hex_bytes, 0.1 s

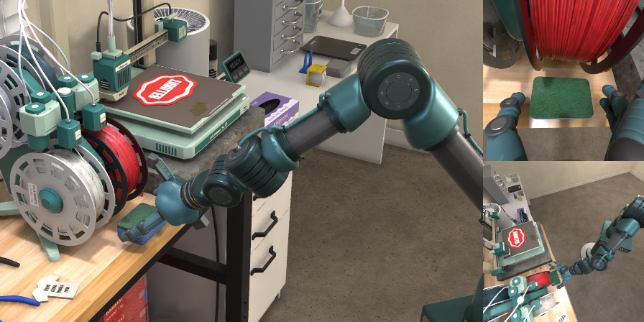R -173 918 1352, -66 61 44, 45 -15 88, 114, tips 0 -68 145, 35 103 129, 12 64 147, -12 64 147, -35 103 129. Camera 960, 1 50 86, 100 -2 0

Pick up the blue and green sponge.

7F380182680080080031080088A8268007DA81880078581B80078581B8007DA818
